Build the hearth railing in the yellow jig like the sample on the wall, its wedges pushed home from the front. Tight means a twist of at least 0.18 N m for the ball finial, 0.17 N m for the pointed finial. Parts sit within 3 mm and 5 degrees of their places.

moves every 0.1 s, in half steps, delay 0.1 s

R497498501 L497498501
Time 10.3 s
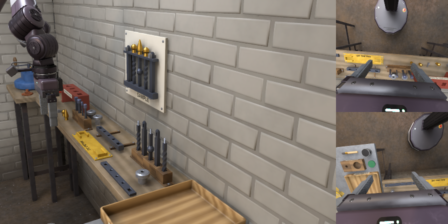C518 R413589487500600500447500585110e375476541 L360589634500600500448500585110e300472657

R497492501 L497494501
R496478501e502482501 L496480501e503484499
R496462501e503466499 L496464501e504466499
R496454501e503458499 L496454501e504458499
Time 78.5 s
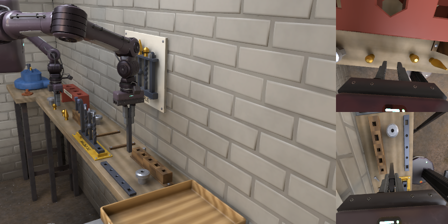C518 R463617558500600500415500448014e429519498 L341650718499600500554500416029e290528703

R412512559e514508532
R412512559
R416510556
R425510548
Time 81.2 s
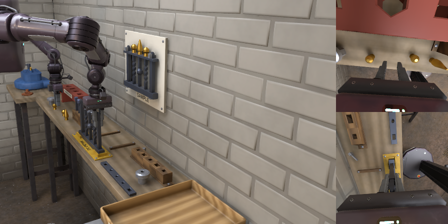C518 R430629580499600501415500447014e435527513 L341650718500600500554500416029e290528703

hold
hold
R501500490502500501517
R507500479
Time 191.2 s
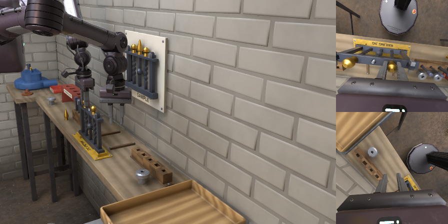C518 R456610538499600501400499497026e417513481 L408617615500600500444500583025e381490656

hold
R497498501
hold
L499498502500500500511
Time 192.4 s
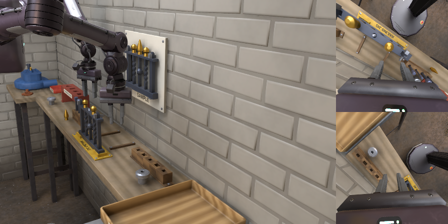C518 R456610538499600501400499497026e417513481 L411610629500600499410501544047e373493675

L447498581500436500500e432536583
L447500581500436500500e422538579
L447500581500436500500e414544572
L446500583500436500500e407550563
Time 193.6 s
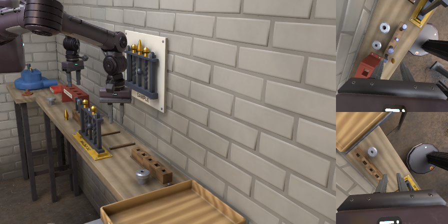C518 R456610538500600501400500497026e417513481 L377611682501600500450500413047e313517709

L462546531500436500500
L465556522502436501500
Re505500504 L469568511502436501500e492524499
L473576499500438500500e500524500
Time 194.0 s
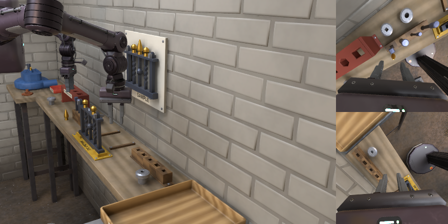C518 R456610538500600501400500497026e417513481 L369622690500600500498500400047e303523708

L473582491500438500500e512520502
L479574489501446498500
L482554490501460498500
L488534492500476500500
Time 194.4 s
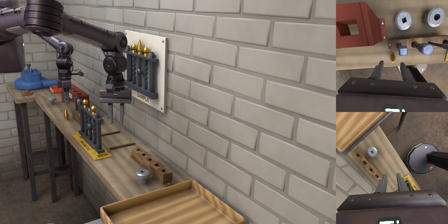C518 R456610538499600501400500497026e417513481 L364639689500600500543500410047e305528708

L493514496500488500500
hold
hold
hold
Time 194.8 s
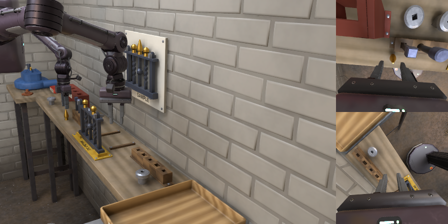C518 R456610538499600501400500497026e417513481 L362644688500600500553500415047e306529708

hold
L501500498
hold
L499498497
hold
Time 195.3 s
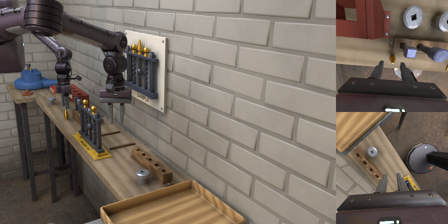C518 R456610538499600501400500497026e417513481 L362644688500600500553500415047e306529708

hold
hold
L499510497
L499522497
L497538497e523516501
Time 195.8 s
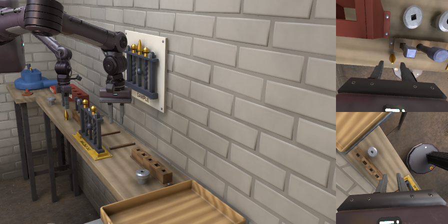C518 R456610538500600501400500497026e417513481 L362645688500600500553500415047e307529708

L498548499e527522501
L498550499
L498542499
L498530499
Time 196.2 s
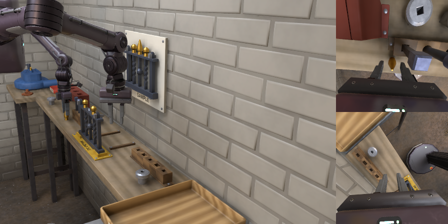C518 R456610538499600501400500497026e417513481 L363655688500600500553500415047e312533708

L499520497
hold
hold
L498498499
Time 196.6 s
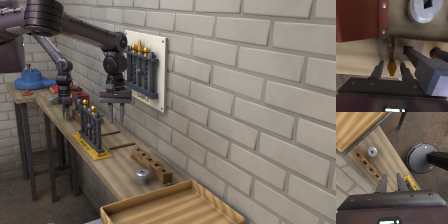C518 R456610538499600501400500497026e417513481 L362660688500600500553500415047e315535708

hold
L498500499500500500460
L498500499500500500460
L498498499500500500460
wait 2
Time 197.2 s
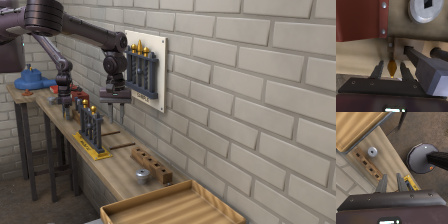C518 R456610538499600501400500497026e417513481 L362660688500600500553500415043e315535708

L500500500500500500464
hold
hold
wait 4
L498486499
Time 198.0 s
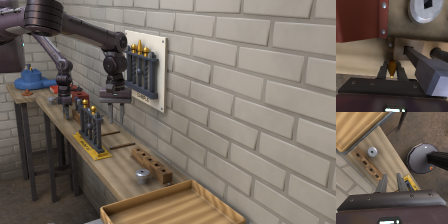C518 R456610538499600501400500497026e417513481 L362660688500600500553500415024e315535708

L499468497
L503442491500492500500
L509420480500482500500
L516410465500468500500
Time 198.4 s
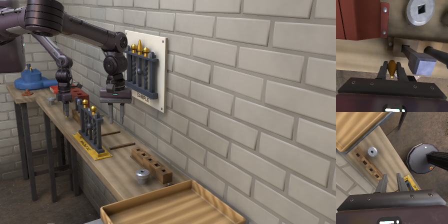C518 R456610539499600501400499497026e417513481 L363653687500600500555500417024e311533708

L524410453500456500500
L530412449500452500500
L530412449499452502500
L531414447499450502500e547480505
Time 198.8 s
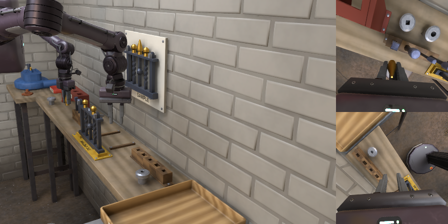C518 R456610538500600501400500497026e417513481 L368633678501600500577500437024e310529708

L532416443500448500500
L534424436500448500500
Re503500503 L540434427499446502500e596466492
L546448421499444502500e611446483
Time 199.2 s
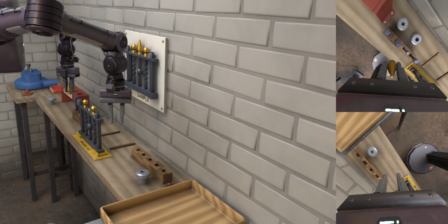C518 R456610538499600501400499497026e417513481 L376615666501600500596500471024e321525709

L550462415500444500500e619436466
L551476412500446500500e620442452
L552486410498448499500e614448437
L552494410498450499500e606466430
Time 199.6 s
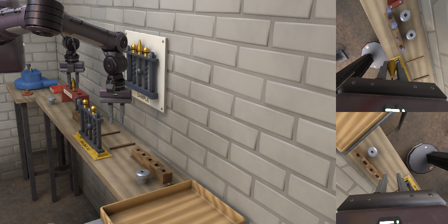C518 R456610538499600501400500497026e417513481 L388606647500600501599500512024e347512703

L552498410499450497500e596490429
L552500410499450497500e586504428
L552498410498450499500e577498423
L552496410498450499500e569492416
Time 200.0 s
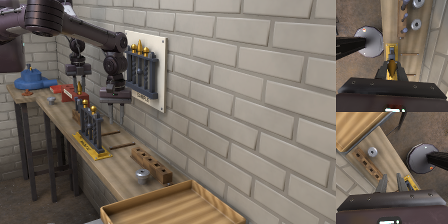C518 R456610538499600501400499497026e417513481 L400606627500600500588500548024e369508687

L551500412500450500500e562504417
L545514422500450500500e552526427
L534528438499452497500e539534439
L518532466499464497500
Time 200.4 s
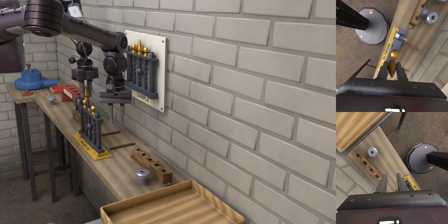C518 R456610538499600501400500497026e417513481 L413607608499600500563500578024e383510669

L506528489498478499500
L499514502
L497504503
L496498501501500498500
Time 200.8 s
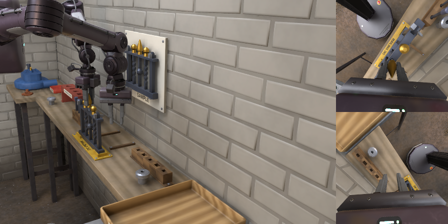C518 R456610538499600501400499497026e417513481 L416613603500600499547501588024e386515665

L496498501
hold
hold
hold
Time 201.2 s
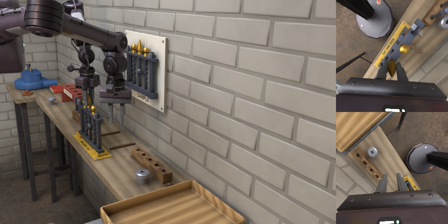C518 R456610538499600501400499497026e417513481 L415613603501600500547500588024e386515665

L497498503
L496498505
hold
hold
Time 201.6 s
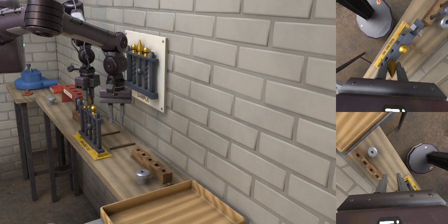C518 R456610538499600501400499497026e417513481 L415613604501600500547500588024e386515665

hold
L498504499
L498510499
L496512499
L496510501
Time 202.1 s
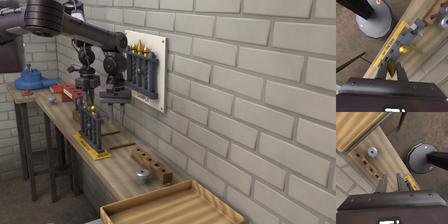C518 R456610538499600501400499497026e417513481 L416614603501600500547500588024e386516665

L497508501
L497504501500506500500
L497502501500544500500
L497504501500586500500e503476486
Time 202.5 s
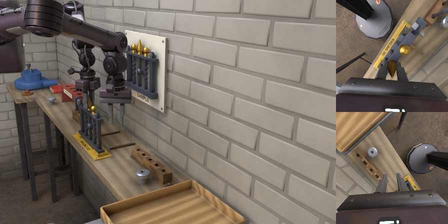C518 R456610538499600501400500497026e417513481 L416616603500600500549500587024e387517665

L497504501500604500500
L496504501501606498500
L496504501501608498500e501466477
L497504501500608500500
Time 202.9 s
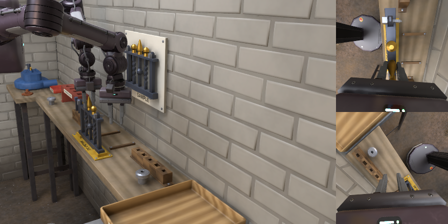C518 R456610538499600501400500497026e417513481 L415616603500600500594500534024e387511662

L497504501500606500500
L497504501501606498500
L497504503501608498500e499468472
L497504501501608498500
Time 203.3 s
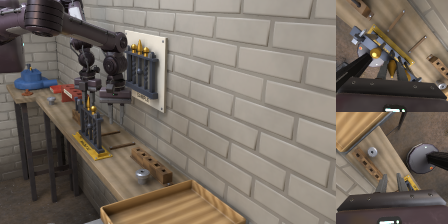C518 R456610538499600501400499497026e417513481 L415616603500600500590500456024e387504658

L497504501501608498500
L497504501501608498500e496472467
L497504503501606498500
L497504503500606500500e499490485
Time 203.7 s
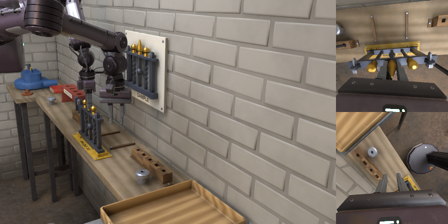C518 R456610538499600501400499497026e417513481 L416616603501600500529500404024e386496651

L497504501500608500500e504506499
L497504501501608498500e503506497
L497504501501608498500e502504494
L497504501501608498500e504510501
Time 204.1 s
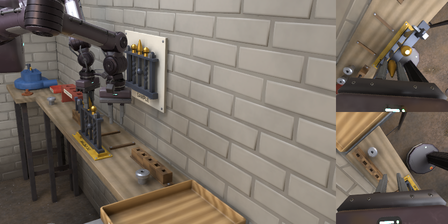C518 R456610538499600501400500497026e417513481 L416616603501600499451500413024e385494650

L497504501501606498500e503504497
L497504501501606498500e503502492
L497504501503608499500e504508499
L497504501501608498500e503506497
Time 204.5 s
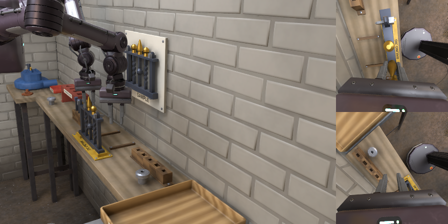C518 R456610538499600501400500497026e417513481 L416616603501600499403500476024e385494650

L497504501501606498500e502502494
L497504501501606498500e503506499
L497504501501608498500e501498490
L497504501501600498500
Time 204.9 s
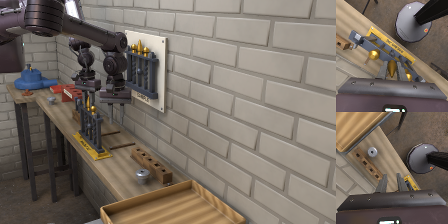C518 R456610538499600501400499497026e417513481 L416616603500600499415501553024e385494650

L497504501501562498500
L497504503500524500500
hold
hold
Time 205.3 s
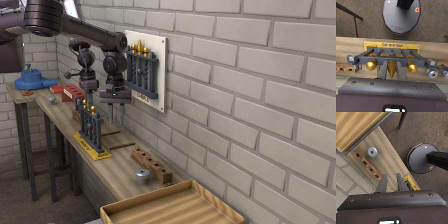C518 R456610538499600501400500497026e417513481 L416616603500600499450501587024e385492647

L495504503500500500512
hold
hold
hold
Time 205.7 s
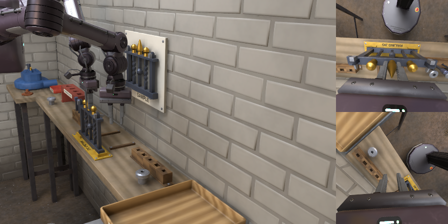C518 R456610538499600501400499497026e417513481 L416616603500600499450501587024e385491647

hold
hold
L498498499501492498500
L498498499501456498500
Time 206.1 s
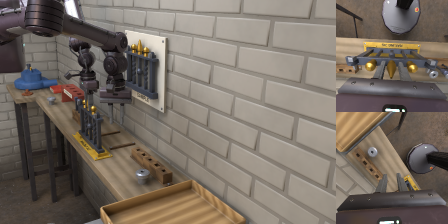C518 R456610538499600501400499497026e417513481 L416617603500600499450501586036e385492647

L496498501500416500500
L497498501497400501500
L497500503498396499500
L497500503500396500500
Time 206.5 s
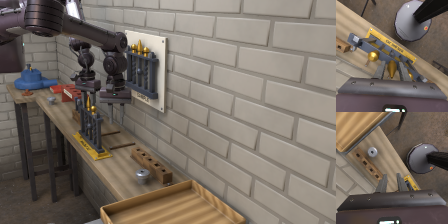C518 R456610538499600501400499497026e417513481 L416617603501600499409501541036e386496652

L496498501500396500500
L496498499500396500500
L498500499500396500500
L497500501500396500500
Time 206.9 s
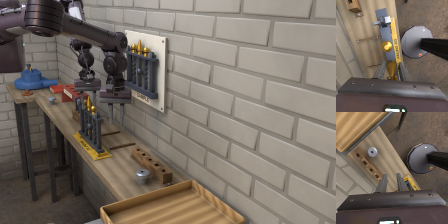C518 R456610538499600501400499497026e417513481 L415617603501600500407501463036e387504658

L497498503500396500500
L497498501498396499500e501530515
L496498501498396499500
L497498501500396500500
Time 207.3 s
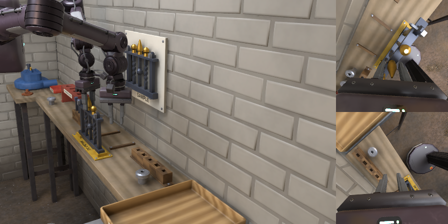C518 R456610538499600501400499497026e417513481 L415617603501600500462500407036e387511662

L497500501500396500500
L497500501500396500500e501524504
L496500501500398500500
L496498501500398500500e501504496
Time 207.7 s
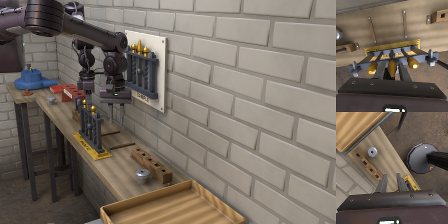C518 R456610538499600501400499497026e417513481 L415617603501600500540500408036e387517665

L496498501500396500500e502498494
L496498501500396500500e502496494
L497498501498396499500
L497500501498396499500e501500498
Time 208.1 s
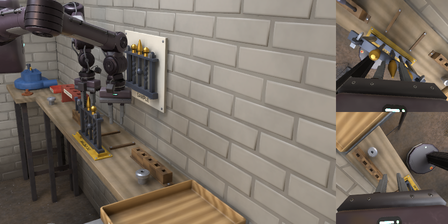C518 R456610538499600501400499497026e417514481 L415617603501600500593500464036e387518665

L497500501499396502500
L496498501499396502500e502496494
L496500501500396500500
L498498499500396500500e501494496
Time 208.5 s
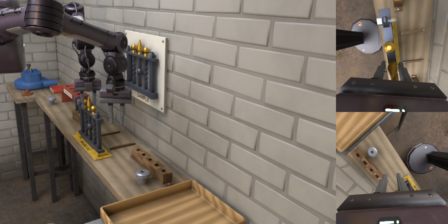C518 R456610538499600501400499497026e417513481 L415617603500600500591500542036e387518665

L497498501498396499500
L497498501500396500500e499516508
L495500503500402500500e501514504
L497498501500440500500
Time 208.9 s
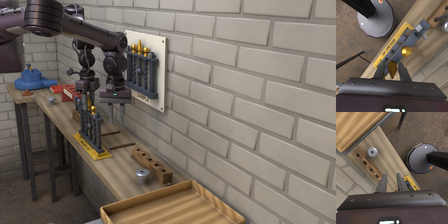C518 R456610538499600501400499497026e417513481 L415617603500600500534500594036e386520666

L497500501500480500500
hold
L497498501500500500480
hold
hold
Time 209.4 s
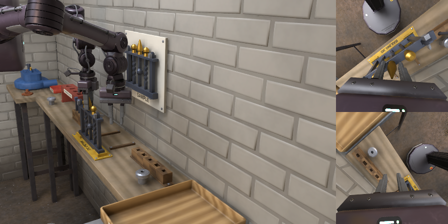C518 R456610538499600501400499497026e418512481 L415617603500600500516500599036e387521666

hold
hold
hold
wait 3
L496498501500546500500
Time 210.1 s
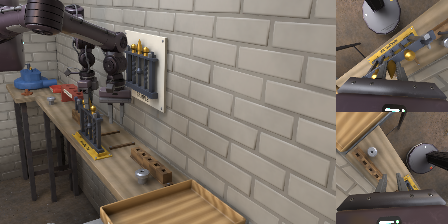C518 R456610538499600501400499497026e418512481 L415617603500600500516500599024e387521666

L496498501500590500500
L496498501500604500500e504470489
L496498501500604500500
L496498499500604500500
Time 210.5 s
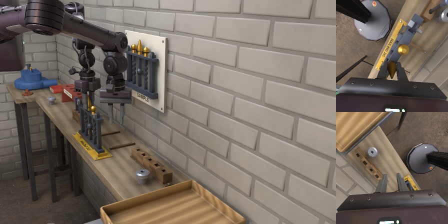C518 R456610538499600501400499497026e418512481 L415617603500600500564500576024e387517664

L497498501500604500500e501468484
L497498501500604500500
L496498501500604500500
L496498501500604500500e501468479
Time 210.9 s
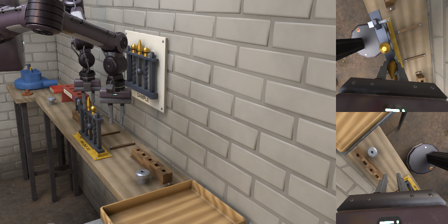C518 R456610538499600501400499497026e418512481 L415617603500600500600500507024e387510661

L496498501500604500500
L496498501500604500500
L496498501500604500500e498468474
L496498501500604500500
